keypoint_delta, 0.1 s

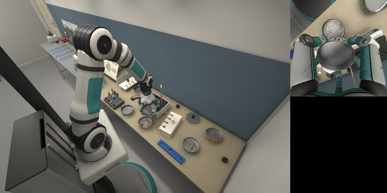R -41 740 647, 0 100 -1, 69 0 72, 98, tips 0 -58 147, 48 -16 146, 31 41 146, -35 49 147, -61 -22 146. Base. Camera 1696, -6 69 72, 100 9 0

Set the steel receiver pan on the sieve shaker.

R493501550507499514491499488t500508499i485505497m488489497r510483498l520509499 B500500500
